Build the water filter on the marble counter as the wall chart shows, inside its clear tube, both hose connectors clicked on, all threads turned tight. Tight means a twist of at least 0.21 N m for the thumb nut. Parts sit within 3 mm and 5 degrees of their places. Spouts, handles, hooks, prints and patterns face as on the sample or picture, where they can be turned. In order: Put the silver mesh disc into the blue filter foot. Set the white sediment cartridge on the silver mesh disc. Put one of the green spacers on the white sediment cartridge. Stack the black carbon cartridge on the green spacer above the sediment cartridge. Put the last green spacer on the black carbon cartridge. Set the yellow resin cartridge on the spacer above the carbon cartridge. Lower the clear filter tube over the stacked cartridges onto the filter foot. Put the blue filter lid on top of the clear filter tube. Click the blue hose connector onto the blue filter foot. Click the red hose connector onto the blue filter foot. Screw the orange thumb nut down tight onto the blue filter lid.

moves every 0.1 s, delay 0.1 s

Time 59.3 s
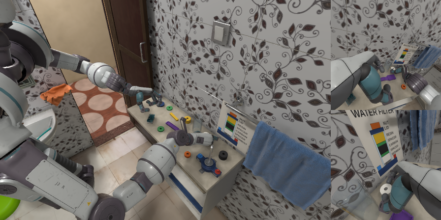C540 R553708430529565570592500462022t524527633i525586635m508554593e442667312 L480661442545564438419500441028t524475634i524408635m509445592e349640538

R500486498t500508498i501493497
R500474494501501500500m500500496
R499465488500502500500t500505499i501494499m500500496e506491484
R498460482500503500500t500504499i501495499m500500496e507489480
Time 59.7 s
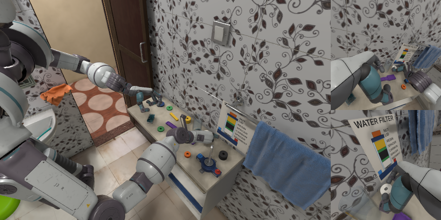C540 R553698428530565570592500460021t524529634i525586635m508554588e443665308 L480661442545564438419500441028t524475634i524408635m509445592e349640538

R499458479500504500500i501494498m500500496e505489479
R499458477500504500500t500506498m500500496e504489479
R498457476500504500500i501493498m500500496e504489479
R498458473500504500500t500508497i501492497m500500496e504488478
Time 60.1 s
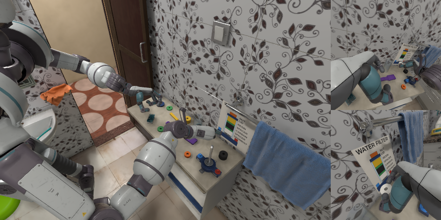C540 R552679418535565568589500454021t524529634i525586635m508554583e445660299 L480661442545564438419500441028t524475634i524408635m509445592e349640538

R498461471500504500500i501491497e503488477
R498464467500505500500t500509497i501490496m500501498e501487475
R497470462500505501500m500502498
R498476458500505500500
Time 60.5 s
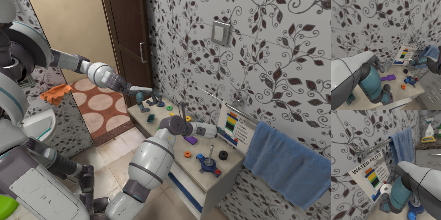C540 R550664403540565565585500448021t524529634i525586635m508555579e444655288 L480661442545564438419500441028t524475634i524408635m509445592e349640538

R498485455500504500500e490488466
R498494458500504500500e489488467
R498503466500503500500
R499507478500502500500
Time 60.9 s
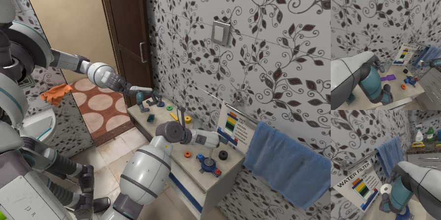C540 R549661386543565563582500443022t524529634i525586635m508556578e439651275 L480661442545564438419500441028t524475634i524408635m509445592e349640538

R500507490t500506498i501493498
Rt500503498i501495498
hold
hold
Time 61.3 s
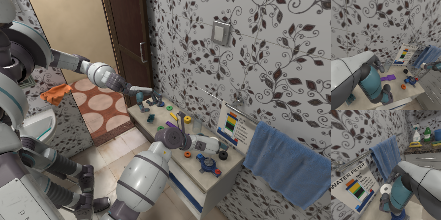C540 R549662383544565562582500443022t524529633i525586636m508556578e437651273 L480661442545564438419500441028t524475634i524408635m509445592e349640538

hold
R499505500
R499510500
R499515500
R500518499e496503500
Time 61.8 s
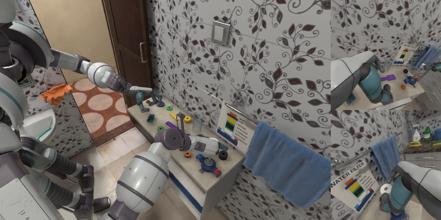C540 R548665383544565562582500443022t524529633i525586636m508556578e436652273 L480661442545564438419500441028t524475634i524408635m509445592e349640538

R500527500e494506501
R500535500e490510503
R500541500e488513505
R500539500e489512506
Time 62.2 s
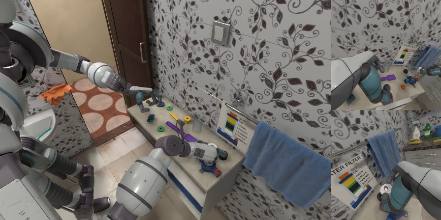C540 R548678383544565562582500443022t524529633i525586636m508556578e432656275 L480661442545564438419500441028t524475634i524408635m509445592e349640538

R499539500e489512506
R500534500
R500527499
R500517499t500502499i500496499
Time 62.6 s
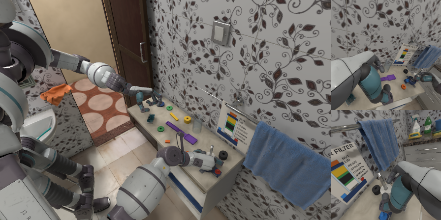C540 R548694383544565562582500443022t524529633i525586635m508556578e428661277 L480661442545564438419500441028t524475634i524408635m509445592e349640538

R500509500t500501500i500499500
R500506500t500499500i500501500
hold
Rt500498500i500502500
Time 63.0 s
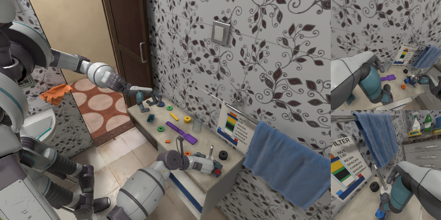C540 R548698383544565562582500443022t524529634i525587636m508556578e427662278 L480661442545564438419500441028t524475634i524408635m509445592e349640538

hold
Rt500497500i500503500
Rt500497500i499504500m500499505
Rm500498509
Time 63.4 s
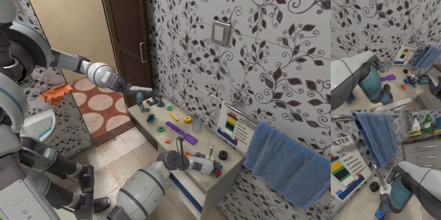C540 R548698383544565562582500443026t524526634i525589636m508556578e427662278 L480661442545564438419500441028t524475634i524408635m509445592e349640538

R499498499m500499510 L500501502500499500500t500501500i500499500
R497491495m500500509 L502506510500497500500
R494482490e501489485 L503512520501494501500
R491474487e501485479 L504519531501491501500
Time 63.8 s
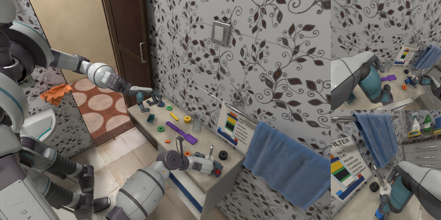C540 R548696381544565562582500442028t524524634i524592636m508554590e427660275 L481663445547565440421500439029t524476634i524407635m509445592e348640538

R489470484m500500502e499483476 L505524539501490501500
R486469478500499501500 L506527544501488501500
R484468472500498500500 L507527545501487501500e488502498
R482470465500497500500 L507529544501487501500e490504497
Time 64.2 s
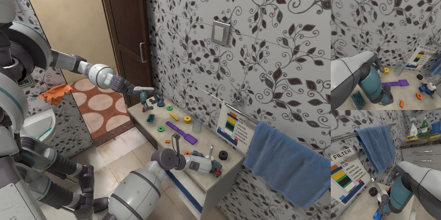C540 R541681371544565562582500443028t524524634i524592636m508554593e424651262 L485675465555566450433499425029t524476634i524407635m509445592e341640538

R480470462500497500500 L507527544501488501500e492506496
R480469460500497500500 L507528544501487501500e494508494
R480470461501497500500 L507528545501487501500e497509493
R483473467501497500500 L507527545501487501500e498510492
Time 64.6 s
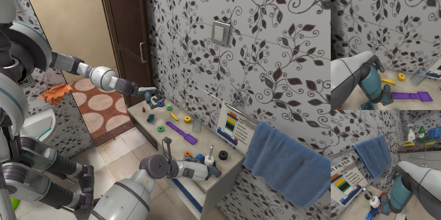C540 R533669357542564564584499446028t524524634i524592636m508554593e417632243 L488685483562567460446499416029t524476634i524407635m509445592e339642536

R486480474500497501500 L507527543502487501500e501512492
R493487484 L507523537502489501500
R497495493 L505520529501491501500
R500499497 L504512518501494501500
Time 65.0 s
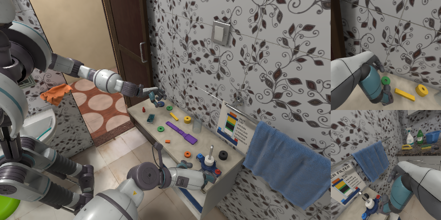C540 R527661348539564566586500448028t524524634i524592636m508554593e414619234 L492696501567569471461500408029t524476634i524407635m509445592e339646533

R500500499 L502505508
hold
L500500500
L500500500
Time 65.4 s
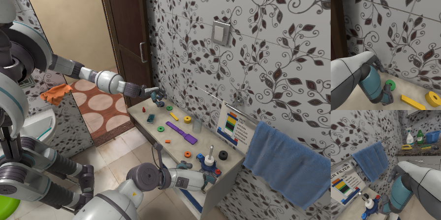C540 R527661347539564566586500449028t524524634i524592636m508554593e414619234 L493698504567569474464500407029t524476634i524407635m509445592e339647533

hold
L501502500
L506508498
L511515496
L514520495e513515488
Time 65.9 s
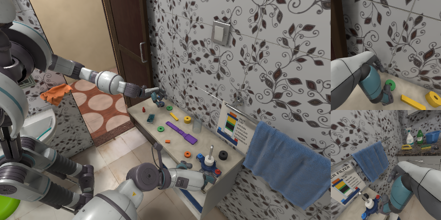C540 R527661347539564566586500448028t524524634i524592636m508554593e414619234 L494701504567569474464500407029t524476634i524407635m509445592e341650530

L515520495t500499500i500502500e514514488
L514518495500499499500t500496500i501505500e513513488
L511515496e510511490
L506509498500500500500i501505500e505507494
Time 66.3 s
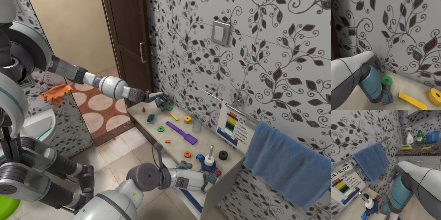C540 R527661347539565565586500448028t524524634i524592636m508554593e414619234 L500709501568569474465500406026t524474634i525410635m509445592e346655525

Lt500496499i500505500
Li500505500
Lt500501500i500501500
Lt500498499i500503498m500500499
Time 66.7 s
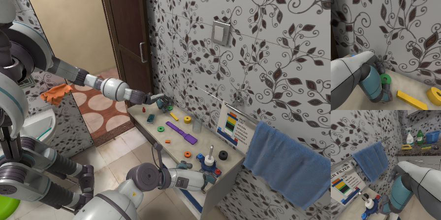C540 R527661347539564566586500449028t524524634i524592636m508554593e414619234 L501710501568569474464500407022t524472634i525414636m509445592e347656525

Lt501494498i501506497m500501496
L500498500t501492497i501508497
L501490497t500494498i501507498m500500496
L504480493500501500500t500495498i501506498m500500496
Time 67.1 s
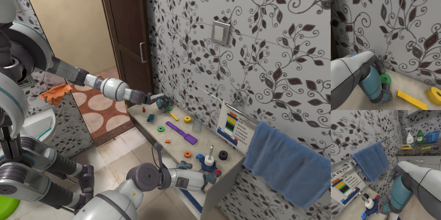C540 R527661347539564566586500449028t524524634i524592636m508554593e414619234 L502709501568569474464500407021t524472634i525414635m509446588e347656525

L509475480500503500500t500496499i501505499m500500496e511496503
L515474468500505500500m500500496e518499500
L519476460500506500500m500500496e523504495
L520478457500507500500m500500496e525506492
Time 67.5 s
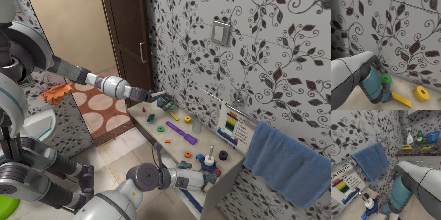C540 R527661347539564565586500448028t524524634i524592636m508554593e414619234 L506699491566569471460500408021t524472634i525414636m509446584e354655525

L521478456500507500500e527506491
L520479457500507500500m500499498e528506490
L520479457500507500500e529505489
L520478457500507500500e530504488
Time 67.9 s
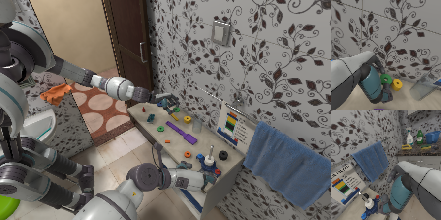C540 R527661347539565565586500448028t524524634i524592636m508554593e414619234 L515689468562569464449500414021t524471634i525414636m509445580e365658520

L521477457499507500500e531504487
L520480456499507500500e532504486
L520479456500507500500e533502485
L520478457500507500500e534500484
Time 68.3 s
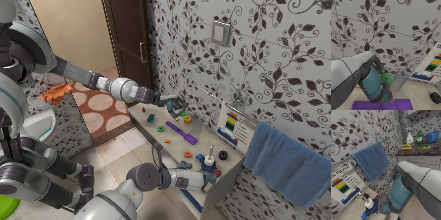C540 R527661347539565565586500448028t524524634i524592636m508554593e414619234 L523679449558569457441500419021t524471634i525414636m509445580e379660513

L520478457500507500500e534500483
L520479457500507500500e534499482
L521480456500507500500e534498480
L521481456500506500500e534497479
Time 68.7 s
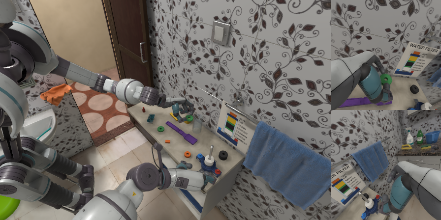C540 R527661347539565565586500448028t524524634i524592636m508554593e414619234 L530671431554569452434500425021t524471634i526414636m509445580e394659504

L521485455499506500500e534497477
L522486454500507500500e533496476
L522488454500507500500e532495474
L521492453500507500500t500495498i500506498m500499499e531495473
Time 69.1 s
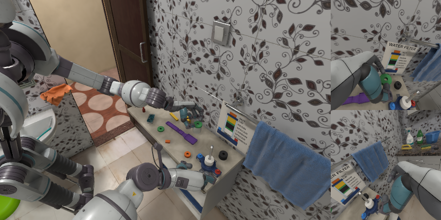C540 R527661347539565565586500448028t524524634i524592636m508554593e414619234 L539664411549569447426500432021t524471634i526414636m509445580e409658493

L521495453500507499500i501507497e529495472
L521497454500507499500t500494498i501508497e527495471
L519502461499505500500t500493497e521496474
L514508471499504500500t501492497i502509496e514498479
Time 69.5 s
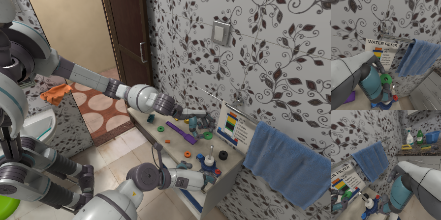C540 R527661347539565565586500448028t524524634i524592636m508554593e414619234 L547662390543569442420500440022t524471634i525414636m509444579e420655480

L507508485e506501489
L502504496m500500499
Lt500493497i501508497
Lt499496498i500505498
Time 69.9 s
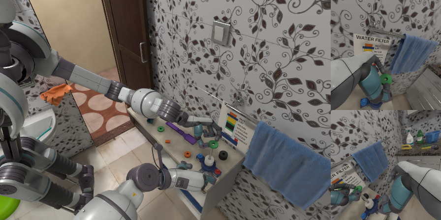C540 R527661347539564566586500448028t524524634i524592636m508554593e414619234 L550665384542569441418500442022t525471634i526414635m509444579e422656477

Lt500497498
Lm500500501
L500501500
L500505502501500501500
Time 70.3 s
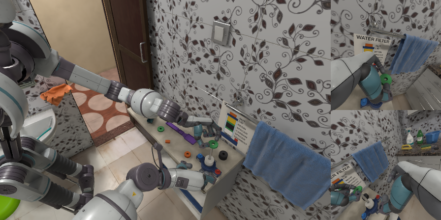C540 R527661347539564566586500449028t524524634i524592636m508554593e414619234 L550665384542569441418500442022t525471634i525414635m509444579e422656477

L500509503502500502500
L500513502502500502500
L500518500
L500529500e493508497
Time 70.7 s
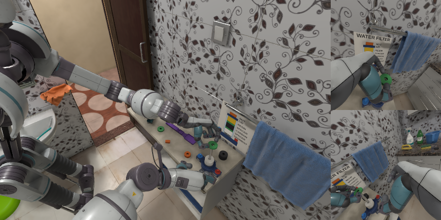C540 R527661347539564566586500448028t524524634i524592636m508554593e414619234 L550671385540571442418499442022t525471634i525414635m509444579e421657476

L499538500e490510496
L500542500e489511494
L500538500e490511493
L500530500e493509495
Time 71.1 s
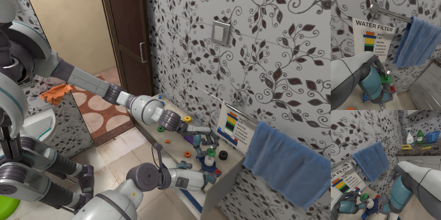C540 R527661347539565565586500448028t524524634i524592636m508554593e414619234 L550688385540571442418499442022t525471634i525414635m509444579e417661474

L500520500t499498499i500504499
L500511500t500499500i500501500
L500506500t500501500i500499500
hold
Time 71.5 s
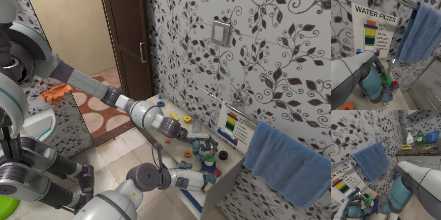C540 R527661347539564566586500448028t524524634i524592636m508554593e414619234 L550694385540571442418499442022t524471634i525414635m509444579e415663473

Lt500502500i500498500
hold
Lt500503500i499496500m500501504
Lt500503500i499495500m500500507
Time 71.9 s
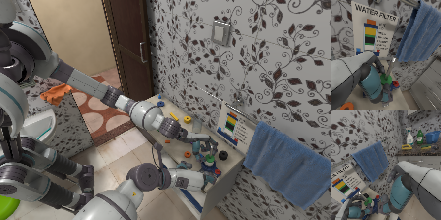C540 R527661347539564566586500449028t524524634i524592636m508554593e414619234 L550694385540571442418499442025t524474634i525412635m509444580e415663473

Lm500500507
L499498501m500500507
L496490505t500500499m500501506
L493481509m500501505
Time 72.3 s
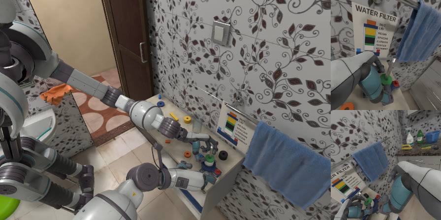C540 R527661347539564566586500449028t524524634i524592636m508554593e414619234 L549692386540571443419499442029t524476634i524408636m509445589e415663474

L491474513m500501503e497493519
L492473516500501500500t499503504i499498503e498490522
L507484518498504499500t499502503m500500501e503488519
L524501520497507498500t499502503i499498503e508486514
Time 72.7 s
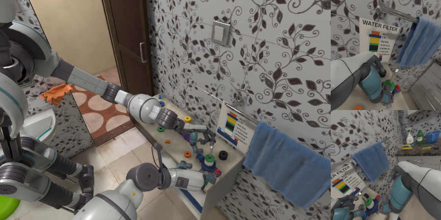C540 R527661347539564566586500449028t524524634i524592636m508554593e414619234 L548682392540570441417500444032t524478636i524406638m509446592e415659482

L536519519495508498500t500501502e513486507
L539530517495509497500e516485501
L534532515495508497500e517486498
L527525513496506497500e517486497
